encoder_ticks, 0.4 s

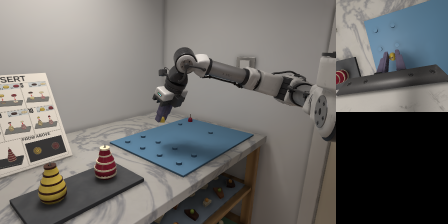R joints 60 86 -76 116 -108 88 51, 772 -17 119, 44 2 -90, 5 -100 0, 18. Torso joints 625. Base. Camera 174 530 352, 70 -67 -25, -69 -72 2
2725,3029,1182,3368,819,3049,2634,18,625,0,0,2048

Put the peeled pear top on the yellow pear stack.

2582,3057,1188,3387,815,3103,2788,17,625,0,0,2048
